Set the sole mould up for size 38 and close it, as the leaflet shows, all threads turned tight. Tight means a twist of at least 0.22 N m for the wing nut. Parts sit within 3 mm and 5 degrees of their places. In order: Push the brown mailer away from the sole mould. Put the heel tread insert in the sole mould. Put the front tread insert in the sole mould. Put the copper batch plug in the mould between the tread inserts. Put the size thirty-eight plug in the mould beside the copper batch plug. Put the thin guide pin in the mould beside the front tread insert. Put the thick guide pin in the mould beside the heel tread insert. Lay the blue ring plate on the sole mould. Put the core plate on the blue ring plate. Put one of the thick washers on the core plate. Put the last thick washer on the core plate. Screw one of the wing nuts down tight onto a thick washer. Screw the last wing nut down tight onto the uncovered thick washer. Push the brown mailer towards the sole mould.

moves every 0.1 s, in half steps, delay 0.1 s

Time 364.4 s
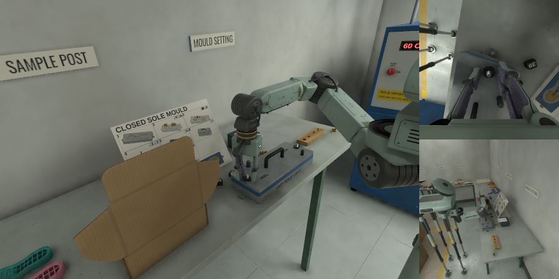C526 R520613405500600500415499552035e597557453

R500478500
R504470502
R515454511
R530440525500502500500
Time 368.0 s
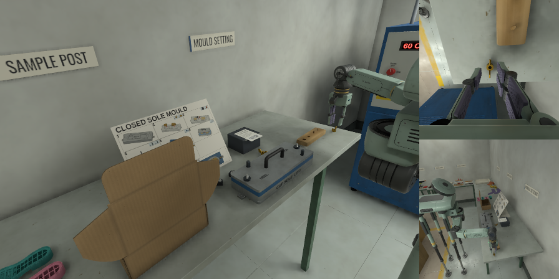C526 R652619513499600500441500581031e676573427

hold
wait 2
R501514503500504500500
R503526503500506500500
R503536503500506500500
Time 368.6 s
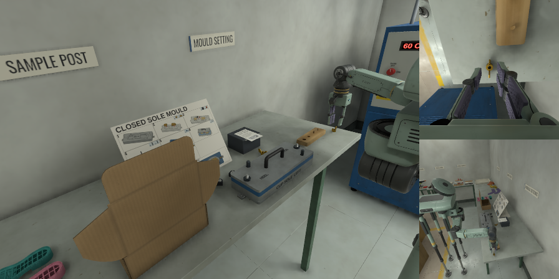C526 R652620513500600500443500582032e676574427

R501536503
R500534500
R500528500
R500518500
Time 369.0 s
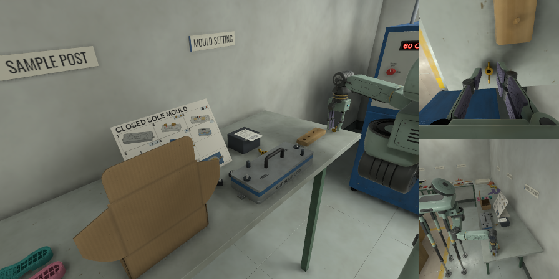C526 R652627513500600500444500583031e677577427

hold
hold
R500500500500500500476
hold
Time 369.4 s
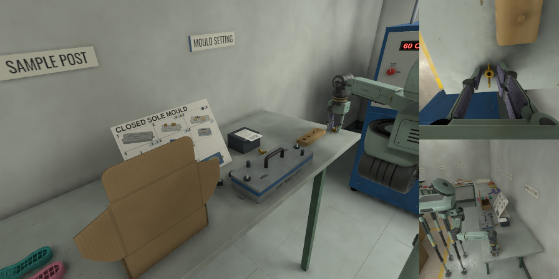C526 R652629513500600500444500583031e677578427

hold
hold
hold
hold
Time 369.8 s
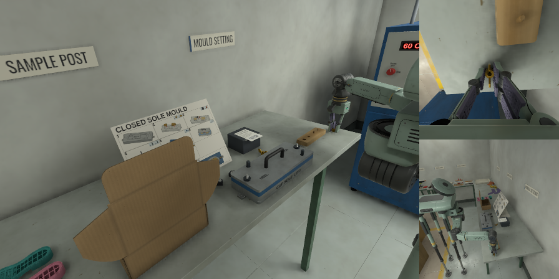C526 R652629513500600500444500583016e677578427

hold
hold
hold
hold
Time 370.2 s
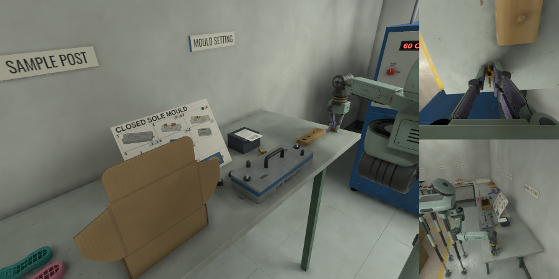C526 R652629513500600500444500583015e677578427

R500486500
R499470497500498500500
R488450488500488500500
R475440473500476500500
R454446452500456500500
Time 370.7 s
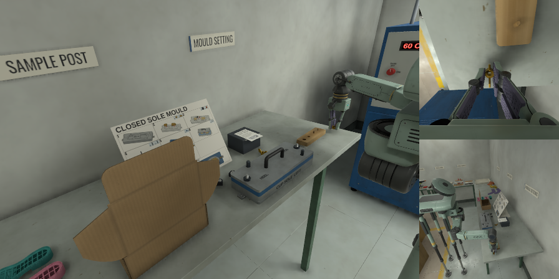C526 R651623512500600500441500581015e677575427

R435462435500438500500
R417472422500428500500e517474468
R407476415497422501500e512466470
R401478413497418501500e504472482
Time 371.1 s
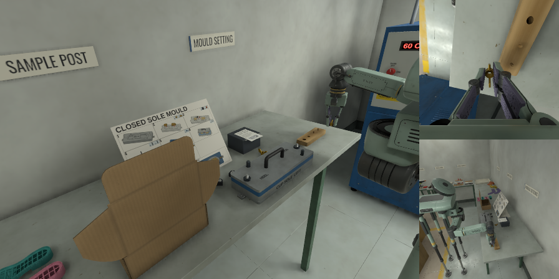C526 R636614498500600501411500546015e681568419

R401480415497420501500e501492494
R398480416497420501500
R397480417497420501500
R392480419499418502500
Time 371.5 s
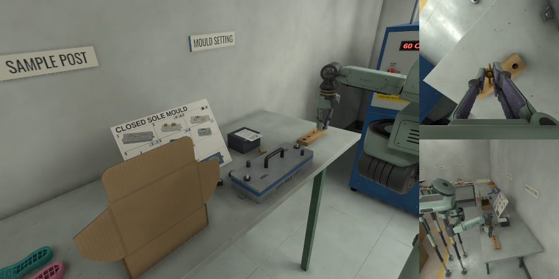C526 R618610482500600501400500497015e680566419

R393480422499418502500
R396476424497418501500
R398472425497420501500e455490550
R410472432498430499500
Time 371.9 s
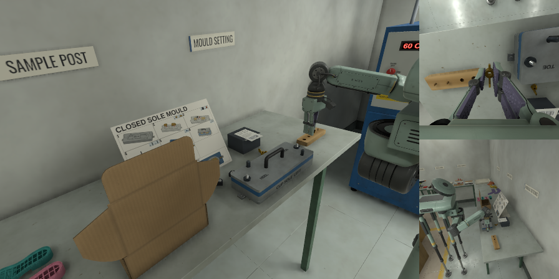C526 R594604464500600501423500436015e673566428

R428480445500444500500
R451500462499462502500
R471516478499476502500
R484516491
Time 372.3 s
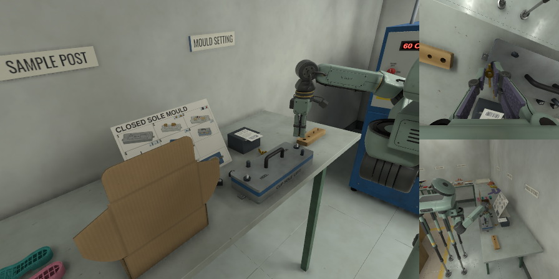C526 R581602453500600501450501413015e666566435

R495506497
hold
hold
hold
hold
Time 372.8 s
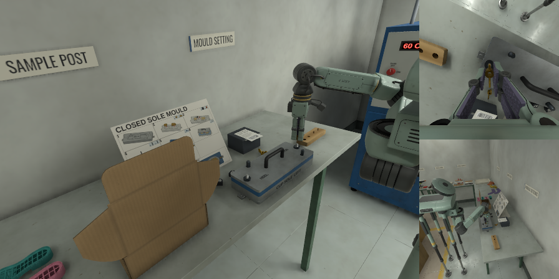C526 R580604453500600501453500412015e666566435

hold
R500508500
R501518498
R501522498
R502520501
R500520500
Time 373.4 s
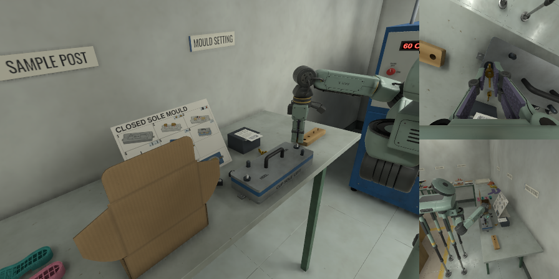C526 R580607453500600500453500412015e666568435

R500520500
hold
hold
R500500500
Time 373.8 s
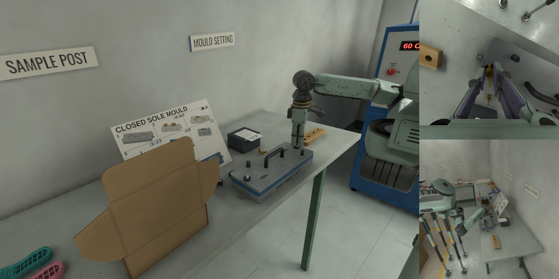C526 R580610453500600500453500412015e667570435

hold
R500502500
R500506500
R500512500
R500510500
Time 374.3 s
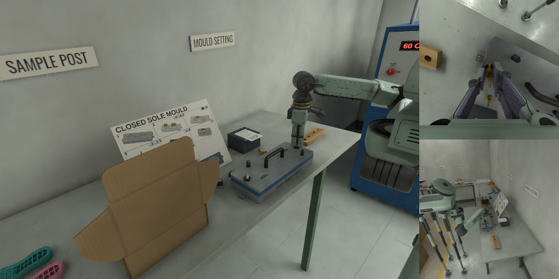C526 R580611453500600501452500412015e667570436

hold
hold
R500506500500512500509e502494496
R500506500500530500500
R500506500498564499500
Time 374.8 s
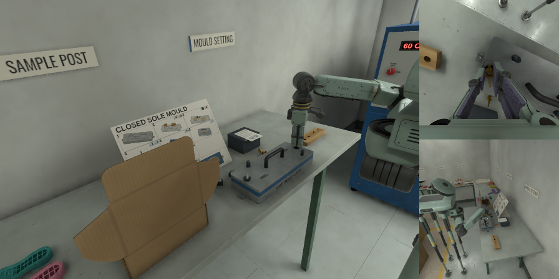C526 R580611453500600501448500415016e667569435

R500502500497594501500e505458480
R500500500500610500500
R500500500500612500500
R499500502500612500500e499464484
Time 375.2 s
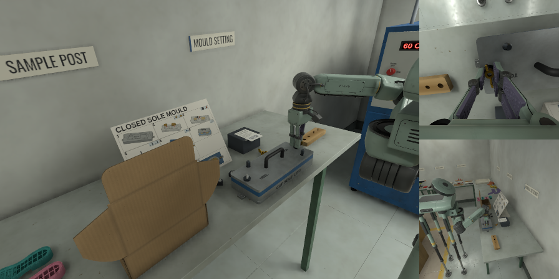C526 R580612453500600500410500456016e668562432

R499500502500612500500e501478489
R499500502500614500500e502494496
R499500502500614500500e502494496
R499500502500612500500e501506503
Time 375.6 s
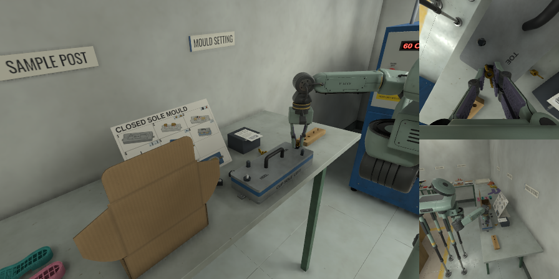C526 R580612453500600500410500544016e667556429

R499500502500612500500e502504501
R499500502502610501500e502504501
R499500502502612501500e502496496
R499500502500612500500e500498500
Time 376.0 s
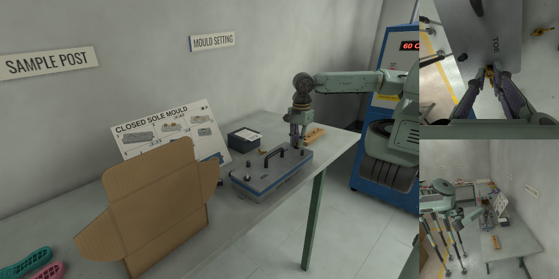C526 R580612452500600500469500595016e668557429

R499500502500612500500e501504503
R499500502502610501500e500502500
R499500502502614501500e501508503
R499500502500610500500e502504501
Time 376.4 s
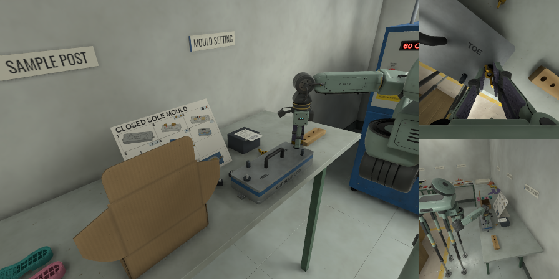C526 R580612452500600500539500592016e668557429

R501500503500612500500e501506503
R501500503500614500500e499494497
R501498503500614500500e498496499
R501498503500612500500e499504502
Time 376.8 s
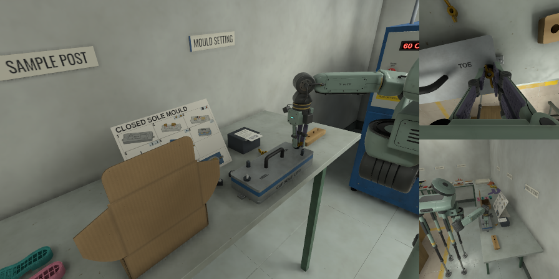C526 R580612452499600500593501536016e668557429

R501498503501612498500e497500501
R501498503501614498500e498504504
R501498503500612500500e497490497
R501498503500612500500e500498500
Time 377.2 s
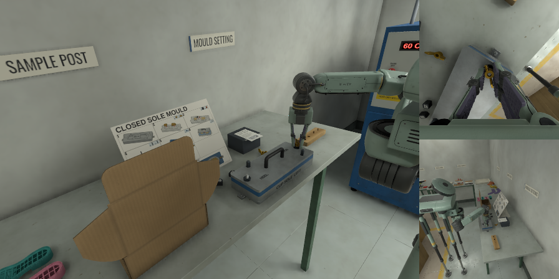C526 R580612453499600500590501457016e668558430

R501498503500602500540e499494497
R501498503500556500500
R501498503501496498500
R502500501501440498500
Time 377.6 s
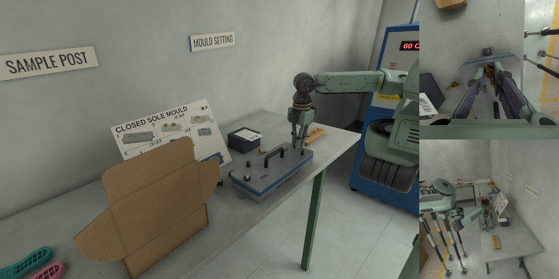C526 R580612453499600500547501412022e668557429

R500500500500404500500
R499500497500390500500
R500500500501388498500
R500500500501388498500e498518510
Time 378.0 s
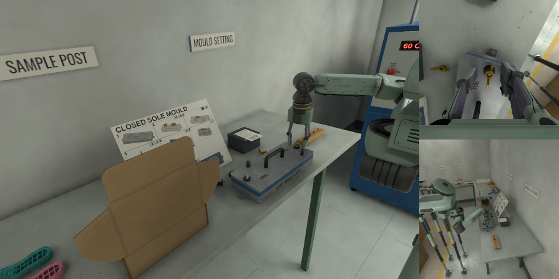C526 R580612453499600500592501460056e668566434

R500500500500388500500e498508504
R500500500500388500500e500500500
R500500500500388500500e499504502
R500498500500386500500e500498500
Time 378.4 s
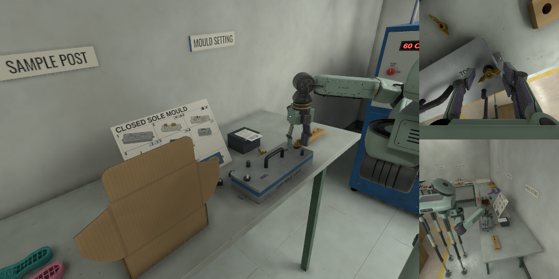C526 R580612453499600500596501529056e667567434

R500498500500388500500e502492496
R500500500502388501500e501498498
R500500500502388501500e501498498
R500500500500386500500e499502502
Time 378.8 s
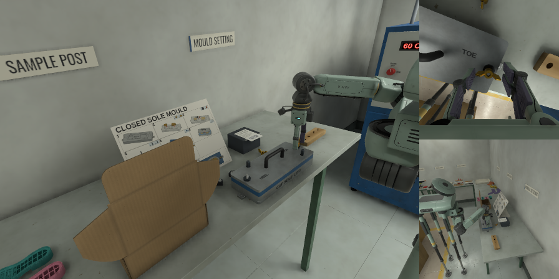C526 R580612453499600500544500590056e667567434

R500500500501396498500e499502502
R500500500500434500500
R500500500500474500500
R500500500
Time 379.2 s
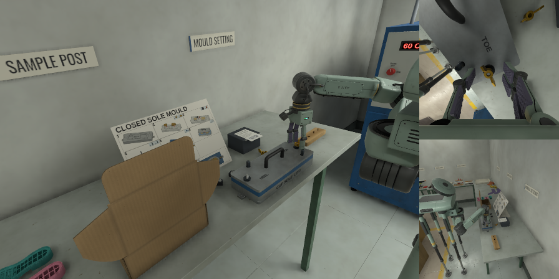C526 R580612453499600500475500597056e667568434

hold
R497498501500500500494
R475494506
R451492515
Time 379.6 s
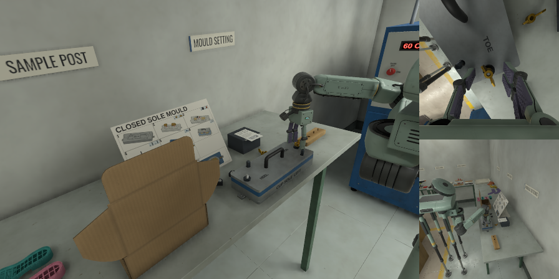C526 R580611453499600500475500597052e666567435

R448494531
R467498547
R495498555
R520500553
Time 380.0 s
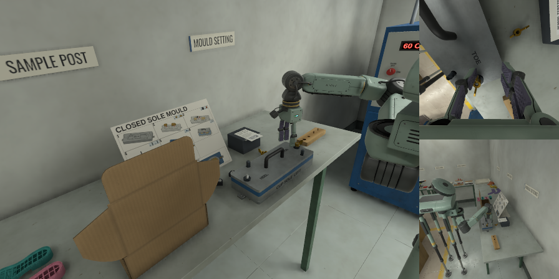C526 R571610460500600500475500597051e658566441

R543500540
R559500520
R560500495
R549500470
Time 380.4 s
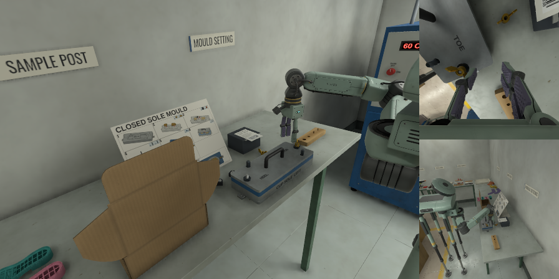C526 R579610467500600500475500597050e663568438

R527500451
R504500444
R475500449e493482501
R455500459
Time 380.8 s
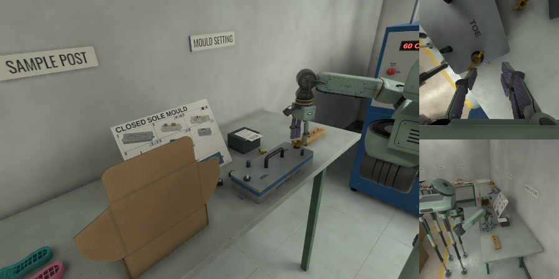C526 R585610459499600500475499597050e670568432

R441500484
R439500507
R452500533
R473500549
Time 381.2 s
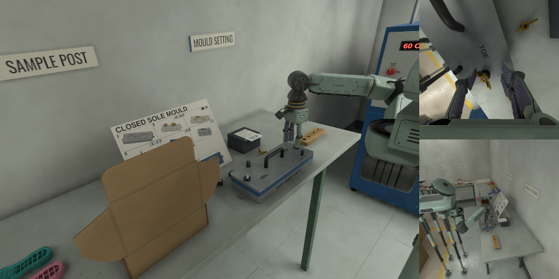C526 R573610455500600500475500597051e660564439

R501500555
R524500553
R548500535
R561500515
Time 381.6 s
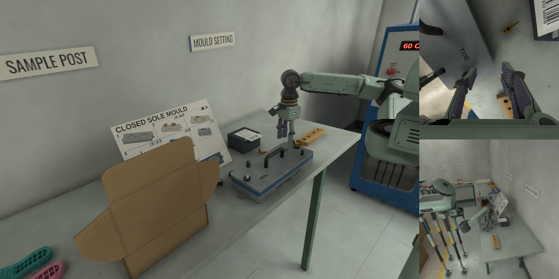C526 R574610466500600499475500597050e661566439

R560500490
R546500466
R523500449
R500500443
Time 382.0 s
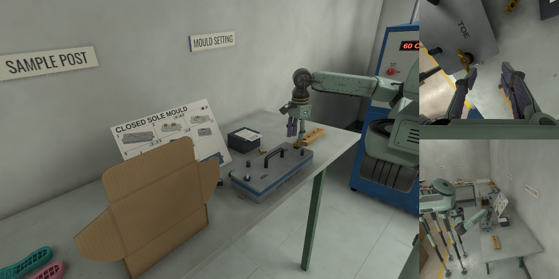C526 R585610463499600500475500597050e669567432

R471500449
R451500464
R441500490
R440500512
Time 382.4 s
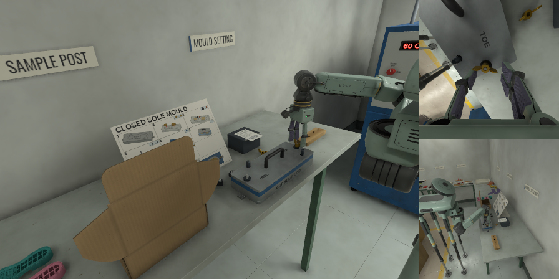C526 R580610454500600500475500597050e667565434

R455500536
R478500552
R507500556
R530500549
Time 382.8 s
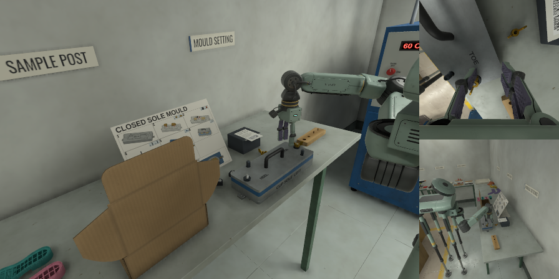C526 R571610462500600500475500597050e658564441

R551500532
R559500510
R557500482
R544500461
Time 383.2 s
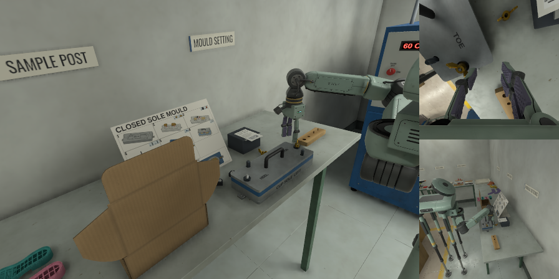C526 R581610467499600500475500597050e666567435

R517500448
R493500444
R467500452
R448500469
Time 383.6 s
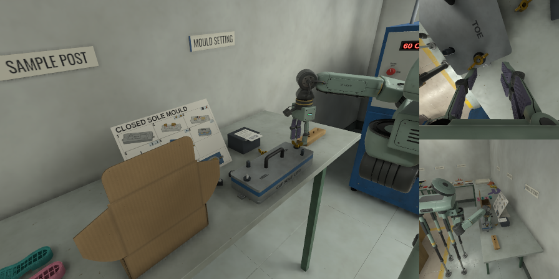C526 R584610457499600500475500597050e670566431

R439500494
R448500511
R498504504
R543508487500502500464
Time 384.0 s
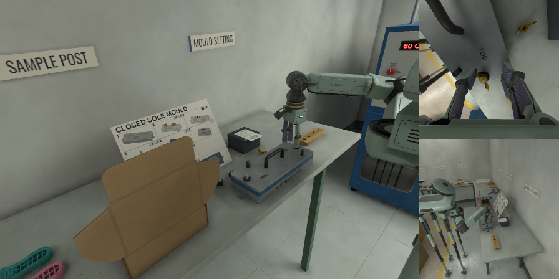C526 R573611455500600500475500597050e662564437

R547506484500512500500
R519502493500522500500
R501502498500526500500
R500500500500532500500
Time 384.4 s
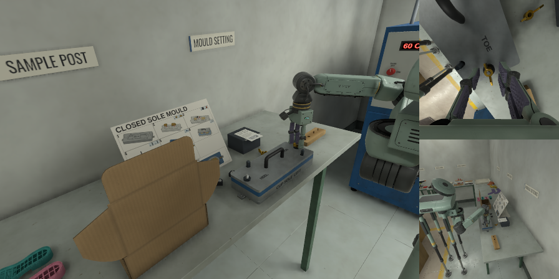C526 R580612453500600500483500599034e667564433

R500500500500558500500
R500500500500586500500
R501500503500602500500e500470485
R501500503500606500500e500482491
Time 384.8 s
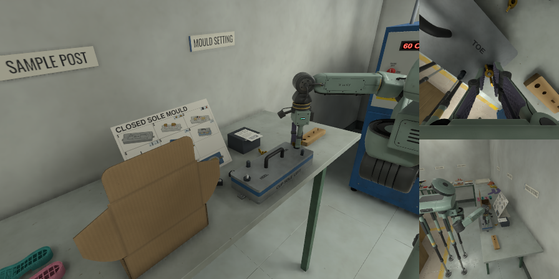C526 R580612453500600500532500595016e668558430

R501500503500606500500e502504501
R501498503500600500500e501498498
R502498501500564500500
hold
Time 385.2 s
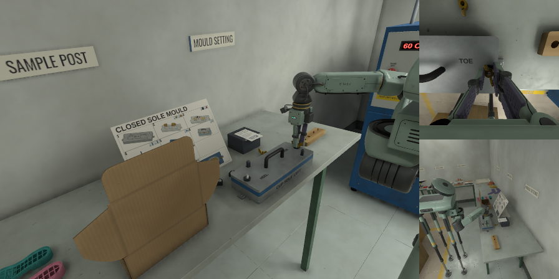C526 R580612453499600499586501551018e668557429

hold
R501500498501502498495
hold
hold
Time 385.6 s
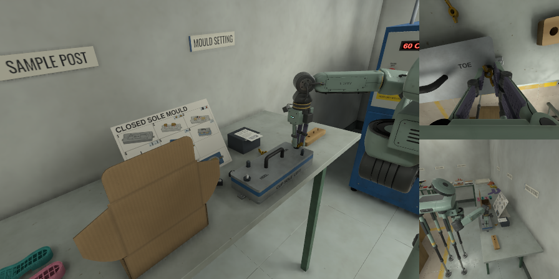C526 R580612453499600500588501547018e668557429

R501500498500502500517
hold
hold
R498500499501500498500
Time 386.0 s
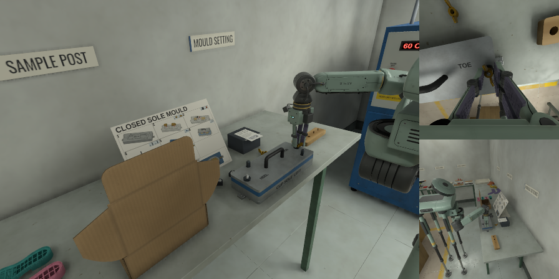C526 R580612453499600500588501547022e668557429

hold
R500500500
hold
hold
R500498500
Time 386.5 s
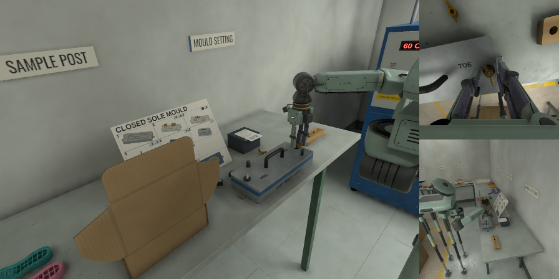C526 R580612453500600500588500547035e668556429

R500490500
R500480500
R500470500
R500460500500496500500
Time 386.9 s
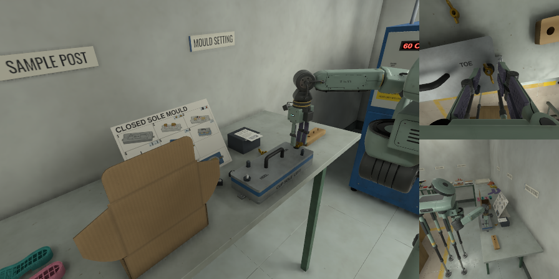C526 R580608453499600500588500547035e667555428

R496452500500478500500
R490448498500458500500
R484462497500440500500
R484482497500432500495
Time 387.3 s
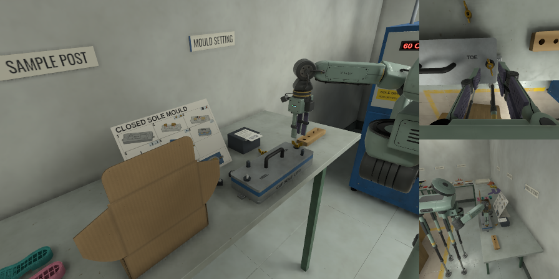C526 R579599452499600501577500564035e666553429

R484494497500428500500
R482498496500426500500
R481502498501426498500e479516526
R480504500501426498500e482502516
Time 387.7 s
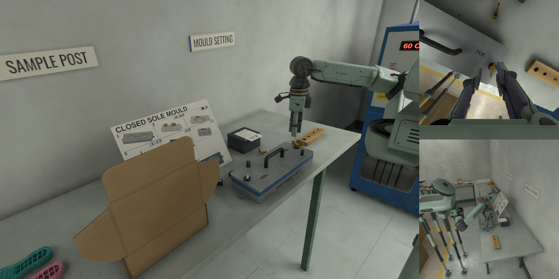C526 R575597452499600500535500594030e662559435

R482504501500428500500e481508518
R479506502500428500500e483504514
R479506503500426500500e482496511
R479506503500428500500e479506517
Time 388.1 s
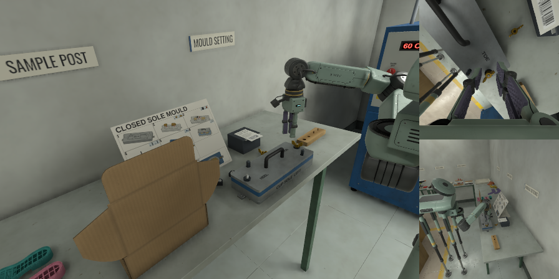C526 R571599452500600500477500597030e657560439

R478506505500426500500e482504516
R478508505500428500500e483500512
R478508505502426501500e477508516
R477508507502428501500e480506515
